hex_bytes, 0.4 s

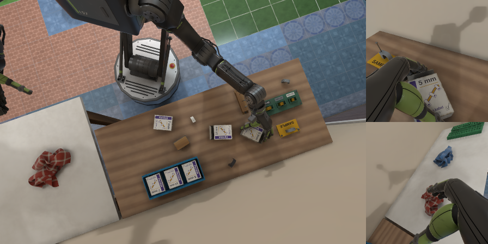R -548 647 114, 53 50 -69, -83 13 -54, 96, tips 15 -12 123, 21 106 124, 4 106 125, -13 107 122, -28 104 102. L 330 948 15, -22 85 -49, -91 1 42, 96, tips 16 15 122, 22 -103 125, 4 -104 125, -12 -104 121, -28 -99 105. Base. Camera 974, 0 100 7, 100 0 0

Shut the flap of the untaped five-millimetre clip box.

7FD8037F980080080000080080080080080080080080080080080080080080080080082C7FB8008008003ED7FE78F81A8028708157FF85480480182180980381E810800800800
